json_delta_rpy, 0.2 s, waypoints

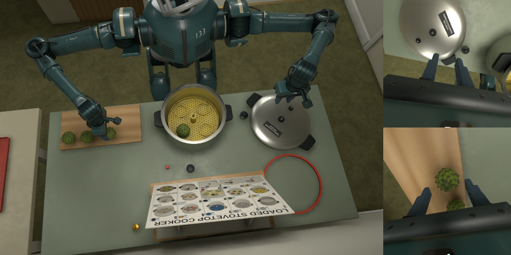R 347 -367 868, 0 0 -100, 100 0 0, 71. L 361 359 1024, 0 0 -100, 1 -100 0, 34. Base. Camera 767 -54 1962, -33 5 -94, 12 99 1

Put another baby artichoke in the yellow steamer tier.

{"right": {"position": {"x": 1.0, "y": 0.0, "z": -26.0}, "rotation": {"roll": 0.0, "pitch": -0.1, "yaw": 0.0}}, "left": {"position": {"x": -0.2, "y": 0.1, "z": 0.2}}, "base": {"forward": 0.1, "left": 0.2, "turn_left": 0.0}}
